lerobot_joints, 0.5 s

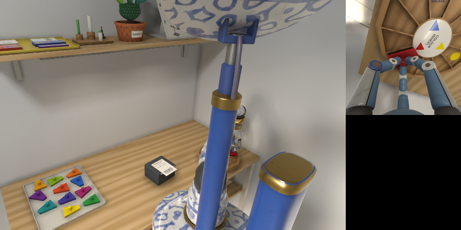R joints 55 64 -16 56 16 62 -69, 343 -545 55, 0 1 -100, 100 -2 0, 9, tips 0 -14 146, 11 5 146, -10 5 146. Torso joints 516. Base. Camera -323 517 856, 68 -59 -44, -64 -77 5
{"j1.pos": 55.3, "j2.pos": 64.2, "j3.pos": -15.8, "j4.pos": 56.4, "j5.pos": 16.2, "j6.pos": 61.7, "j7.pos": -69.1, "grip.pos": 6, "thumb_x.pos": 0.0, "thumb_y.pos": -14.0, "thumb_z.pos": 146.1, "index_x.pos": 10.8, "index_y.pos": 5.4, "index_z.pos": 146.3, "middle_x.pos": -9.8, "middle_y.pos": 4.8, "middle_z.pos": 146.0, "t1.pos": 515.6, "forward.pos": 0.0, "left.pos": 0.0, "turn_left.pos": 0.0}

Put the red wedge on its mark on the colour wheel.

{"j1.pos": 55.7, "j2.pos": 64.3, "j3.pos": -16.0, "j4.pos": 56.4, "j5.pos": 16.4, "j6.pos": 61.7, "j7.pos": -68.2, "grip.pos": 0, "thumb_x.pos": 0.0, "thumb_y.pos": -4.6, "thumb_z.pos": 141.8, "index_x.pos": 1.5, "index_y.pos": -2.4, "index_z.pos": 140.1, "middle_x.pos": -1.6, "middle_y.pos": -1.3, "middle_z.pos": 140.8, "t1.pos": 515.6, "forward.pos": 0.0, "left.pos": 0.1, "turn_left.pos": 0.0}
